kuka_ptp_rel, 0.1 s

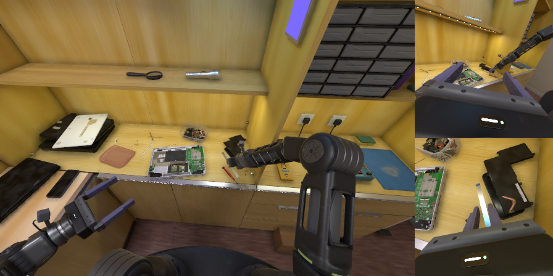R joints -4 45 -1 106 44 -5 108, 635 -82 31, 54 25 -81, 41 -91 0, 24. L joints -13 -53 -83 140 24 62 54, 290 327 266, 79 -60 -7, -61 -79 -2, 110. Torso joints 527. Camera 53 8 780, 71 6 -70, 8 -100 0

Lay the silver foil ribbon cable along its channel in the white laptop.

R: PTP_REL {A1 0.93, A2 0.37, A3 0.71, A4 -0.26, A5 -0.80, A6 0.17, A7 -0.44}
